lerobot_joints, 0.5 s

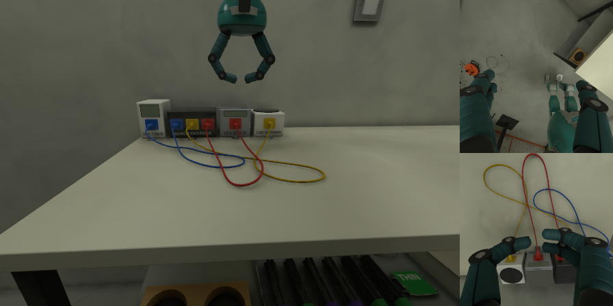R joints 119 88 -78 105 105 -92 -14, 501 -307 153, 0 0 -100, 53 85 0, 15, tips 0 -16 129, 12 16 130, -12 16 131. L joints 159 79 -106 80 -61 106 -58, 521 314 336, 0 0 -100, 0 -100 0, 126, tips 0 75 145, 12 -74 147, -12 -74 147. Torso joints 351. Base. Head -34 20. Camera 168 -53 154, 78 -53 -34, -56 -83 0
{"right_j1.pos": 119.0, "right_j2.pos": 88.2, "right_j3.pos": -78.0, "right_j4.pos": 105.4, "right_j5.pos": 104.6, "right_j6.pos": -91.5, "right_j7.pos": -13.5, "right_grip.pos": 12, "right_thumb_x.pos": 0.0, "right_thumb_y.pos": -16.2, "right_thumb_z.pos": 129.4, "right_index_x.pos": 11.5, "right_index_y.pos": 16.1, "right_index_z.pos": 130.4, "right_middle_x.pos": -11.5, "right_middle_y.pos": 15.5, "right_middle_z.pos": 130.7, "left_j1.pos": 158.9, "left_j2.pos": 78.9, "left_j3.pos": -105.8, "left_j4.pos": 80.0, "left_j5.pos": -60.7, "left_j6.pos": 105.8, "left_j7.pos": -58.2, "left_grip.pos": 100, "left_thumb_x.pos": 0.0, "left_thumb_y.pos": 75.1, "left_thumb_z.pos": 145.4, "left_index_x.pos": 11.5, "left_index_y.pos": -74.1, "left_index_z.pos": 146.5, "left_middle_x.pos": -11.5, "left_middle_y.pos": -74.1, "left_middle_z.pos": 146.5, "t1.pos": 351.4, "forward.pos": 0.0, "left.pos": 0.0, "turn_left.pos": 0.0, "pan.pos": -34.4, "tilt.pos": 19.7}

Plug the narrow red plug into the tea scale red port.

{"right_j1.pos": 119.2, "right_j2.pos": 88.3, "right_j3.pos": -77.8, "right_j4.pos": 105.8, "right_j5.pos": 105.1, "right_j6.pos": -92.0, "right_j7.pos": -13.2, "right_grip.pos": 12, "right_thumb_x.pos": 0.0, "right_thumb_y.pos": -16.2, "right_thumb_z.pos": 129.5, "right_index_x.pos": 11.5, "right_index_y.pos": 15.9, "right_index_z.pos": 130.3, "right_middle_x.pos": -11.5, "right_middle_y.pos": 16.0, "right_middle_z.pos": 130.2, "left_j1.pos": 158.9, "left_j2.pos": 78.9, "left_j3.pos": -105.8, "left_j4.pos": 80.0, "left_j5.pos": -60.7, "left_j6.pos": 105.8, "left_j7.pos": -58.1, "left_grip.pos": 100, "left_thumb_x.pos": 0.0, "left_thumb_y.pos": 75.1, "left_thumb_z.pos": 145.4, "left_index_x.pos": 11.5, "left_index_y.pos": -74.1, "left_index_z.pos": 146.5, "left_middle_x.pos": -11.5, "left_middle_y.pos": -74.1, "left_middle_z.pos": 146.5, "t1.pos": 351.4, "forward.pos": 0.2, "left.pos": -0.1, "turn_left.pos": 0.0, "pan.pos": -34.4, "tilt.pos": 19.7}
